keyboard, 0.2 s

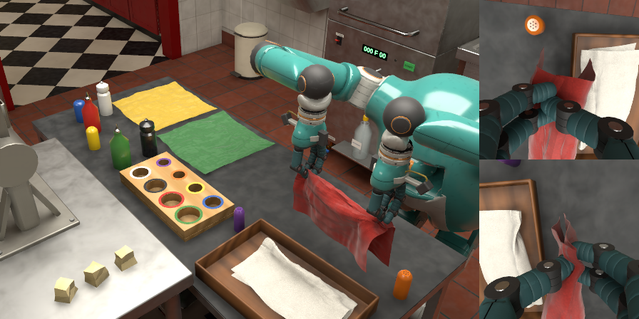R 151 704 945, -3 100 -2, 73 4 68, 0, tips 0 6 141, 12 17 144, -12 16 145. L 287 692 783, -3 100 -2, -73 -4 -68, 0, tips 0 -7 140, 12 -10 144, -12 -7 145. Base. Camera 902, 0 57 82, 100 0 0

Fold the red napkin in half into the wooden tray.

R> a16 s14 k1 q1 L> a16 f1 s13
